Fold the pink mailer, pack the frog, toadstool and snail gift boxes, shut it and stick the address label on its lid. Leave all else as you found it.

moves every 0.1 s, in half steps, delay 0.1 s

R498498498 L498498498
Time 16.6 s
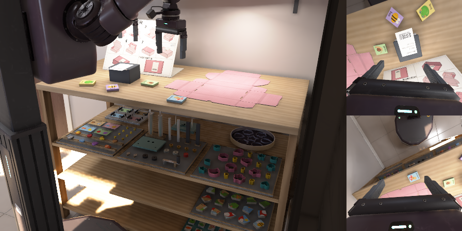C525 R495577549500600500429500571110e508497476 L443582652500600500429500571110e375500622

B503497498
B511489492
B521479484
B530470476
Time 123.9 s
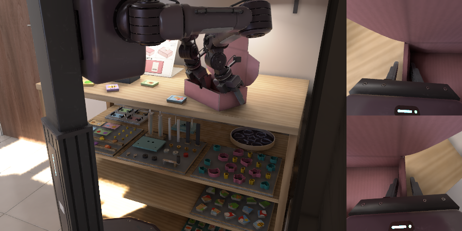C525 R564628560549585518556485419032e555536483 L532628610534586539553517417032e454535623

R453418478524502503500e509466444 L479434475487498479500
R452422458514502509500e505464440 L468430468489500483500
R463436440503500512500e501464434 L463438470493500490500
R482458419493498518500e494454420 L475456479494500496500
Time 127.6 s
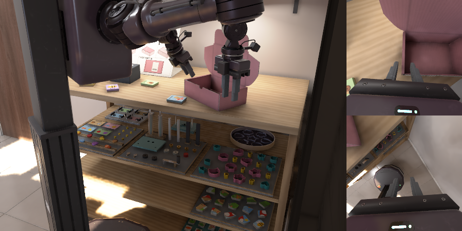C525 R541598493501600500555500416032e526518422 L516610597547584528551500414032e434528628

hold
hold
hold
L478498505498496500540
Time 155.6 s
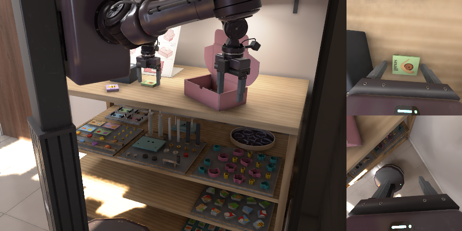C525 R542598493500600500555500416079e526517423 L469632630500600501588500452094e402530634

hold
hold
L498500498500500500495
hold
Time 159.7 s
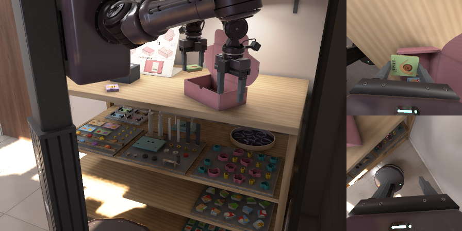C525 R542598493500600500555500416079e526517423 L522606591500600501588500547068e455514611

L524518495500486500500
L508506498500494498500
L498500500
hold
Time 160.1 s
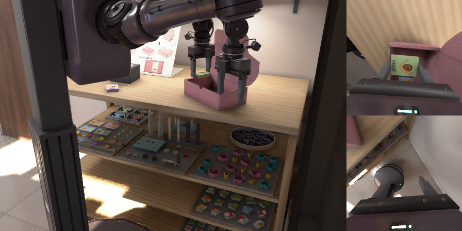C525 R542598493500600500555500416079e526517423 L527609590500600501584500555068e458516609

hold
hold
hold
L496500502
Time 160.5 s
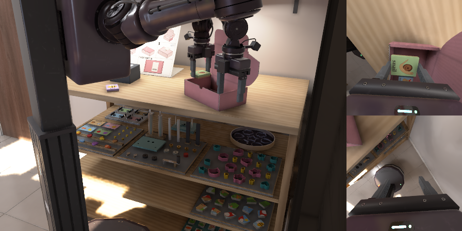C525 R542598493500600500555500416079e526517423 L527609590500600501584499555068e458516609

L496500504
hold
hold
hold
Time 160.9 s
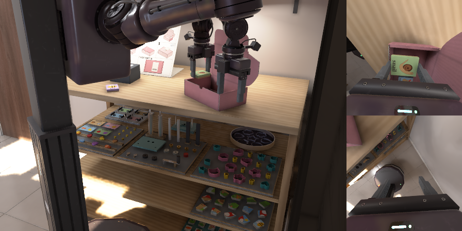C525 R542598493500600500555500416079e526517423 L527609591500600501584499555068e458516609

L504520504
L512544509498500500500
L515566511
L515576511
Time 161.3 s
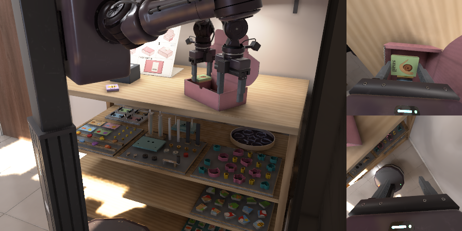C525 R542598493500600500555500416079e526517423 L530618592500600500584500555068e461522607

L508568506e523540483
L500550502e515530489
L496530502e510520491
L496516500500500500511
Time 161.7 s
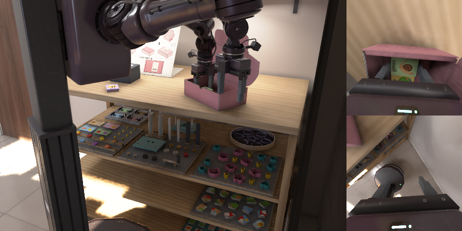C525 R542598493500600500555500416079e526517422 L531631593500600500584500555068e464529605

hold
L498500500
hold
hold
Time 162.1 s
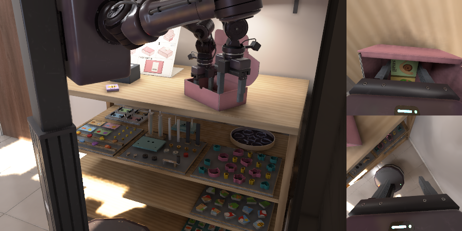C525 R542598493500600500555500416079e526517422 L531632593500600500584501555078e465529605

hold
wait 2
R495486516504502498495 L494472500
R494472536510504496500 L492442498
R493454560516504495500 L486418493
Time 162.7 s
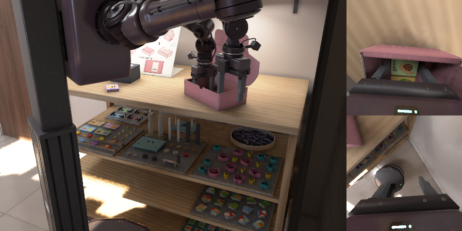C525 R542596496501600503554502416079e526516423 L531627593500600500584500555079e463525606

R494440578522504495500 L479408489500502500495
R494432588526506495500 L478424495502510498500
R494432590526506493495e503470524 L480450501502520496500
R493432592526506493500 L484474509502528496495
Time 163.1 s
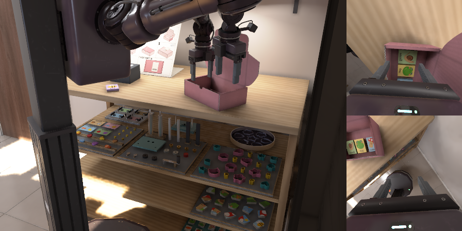C525 R541583513505598519551514415069e527511427 L527610591501600501587499550074e457516609

R493430592526506495495 L487490513504532494495
R496430590526506495500 L489496515504536494495
R496432588526506493495 L489494515504536494495e482484509
R494430588526506493500 L489494513504536492495e482484509
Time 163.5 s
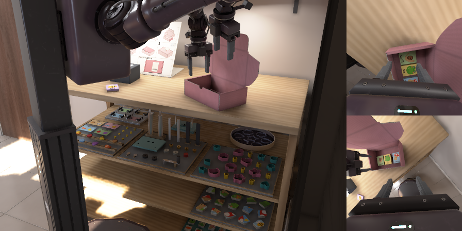C525 R540568533511592538548528417059e528505434 L525608594506600503596494526064e453512612

R492430588526506493495 L489494513504536492495e479488511
R492430588526506493500 L487494513504536492495e479490511
R494430588526506493495 L489494513504536494495
R498436590524506493500 L489494515504534494495
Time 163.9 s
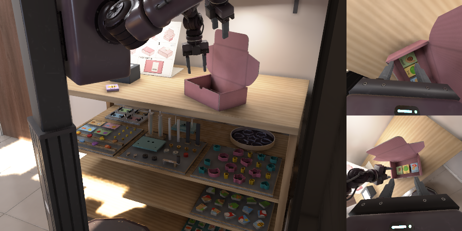C525 R540552553517582554546542422049e529500442 L523607597512599504599488498054e447509615

R502448588522506495495e503478552 L489494513502534492495
R508470588520504495500 L489494513504536492495
R516492591516502495495 L487492513504536492495
R524516589512502497500 L489494511504536494495
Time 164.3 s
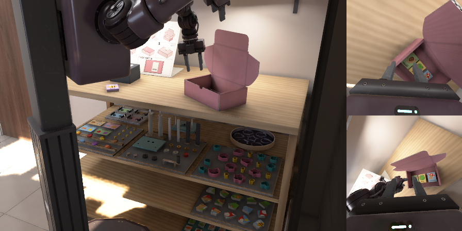C525 R541543573523572566545552427039e530497455 L521606601519598503594483470044e441507618

R530532590508502498495 L489494511504536494496e477510517
R534540590508502498500 L489494511504536494500e475514521
R534542590508502496495 L489494511504534492500
R530540586506502496500 L490494509504534492500e475512517
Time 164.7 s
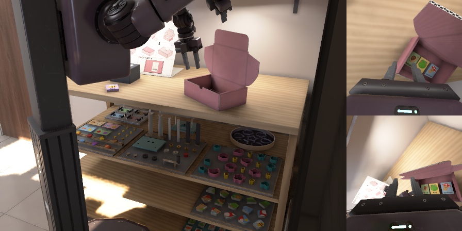C525 R548550594524567570544556430029e533501473 L520605604524597500581480445040e435508622

R526536577506502498495 L487492511504536494500e475518517
R521526557 L487492511504536494500e475510513
R514516533504500498495 L490494509504536492500
R507506510 L492492508504536492500e477514513
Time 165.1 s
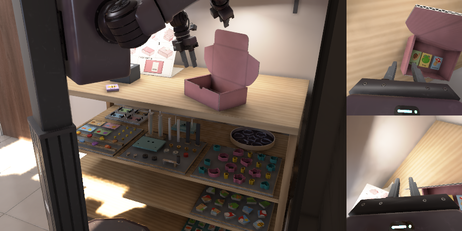C525 R554557611526565572544558432019e532505485 L517604607528596496562478424040e428510626

R500502498502500498495 L490492507504536494500e479518513
L490494509504536494500
R500500496500500500496 L490494509504536492500
L490494509504536492500
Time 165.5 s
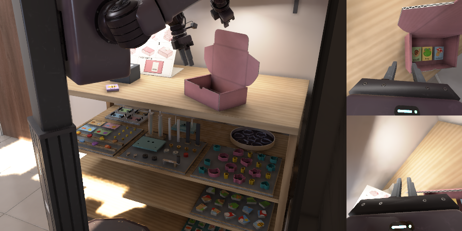C525 R554558611526563573545559433010e532506485 L515602609531594490537478410040e422512628

R500500496500500500497 L490494509504534494500e486516509
L490494509504534494500
R498498496500500500497 L488494509504536494500
L488492507504536492500
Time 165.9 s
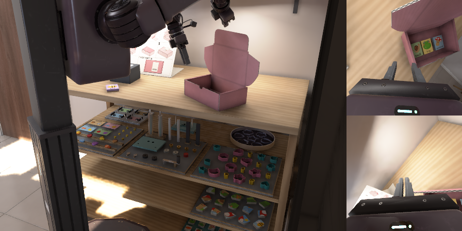C525 R554558611526564573545559433000e532506485 L513601612533593485510480402040e417514630

L488494507504536492500e490508504
L490494509504536494500e494514506
L489494511504536494500
L492492510504536494500
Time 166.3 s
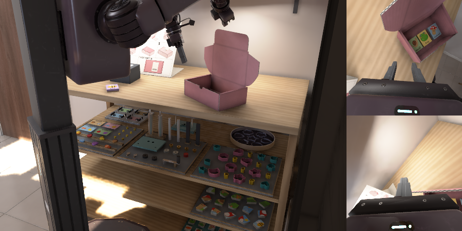C525 R554558611526564573545559432000e532506485 L511600615533592478481484403040e414516631

L499490512506536492500
L507488514506536492500
L515486519504534494500e528504497
L525482523504534494500
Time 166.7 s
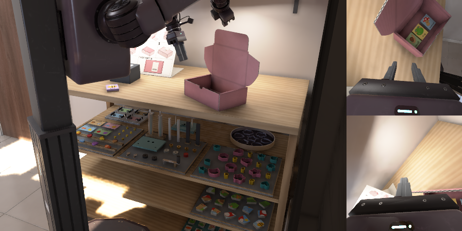C525 R554558611526564573545559432000e532506485 L511598618531591473454489412040e417515630

L535482528504536494500
L544478532504536492500
R500498496 L548478532504536492500
L550476533504534494500e588498466
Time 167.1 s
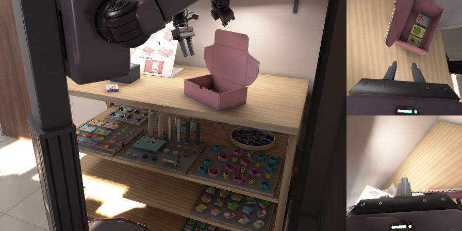C525 R554558611526564573545559432000e532506485 L520594626527591467431494428040e430513626

L549478530504530494500e590504460
L535484522504524494500e572506465
L521486511504514496500
L508492502502506498500
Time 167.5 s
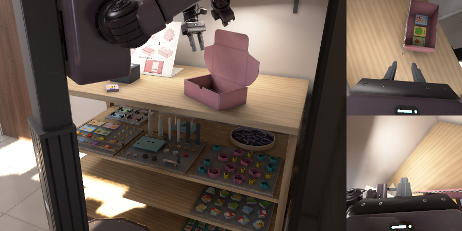C525 R555558611526564573544559432000e532506485 L530590632523590464417499444040e443513619

hold
hold
hold
L498500498
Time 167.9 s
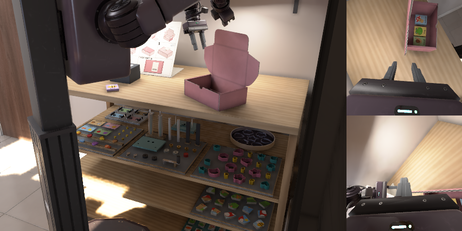C525 R554558611526564573545559432000e532506485 L530590632523590464416500445040e444513619

hold
L498498494
R498498494
hold
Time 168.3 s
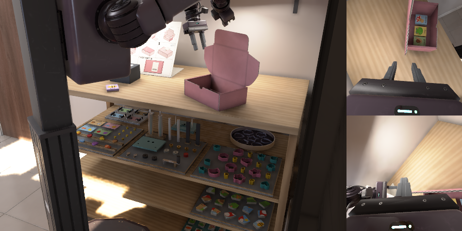C525 R554558611526564573545559432000e533506485 L530590632523590464416500445040e444513619

R500498496 L498500496
hold
hold
R496520498 L500502492
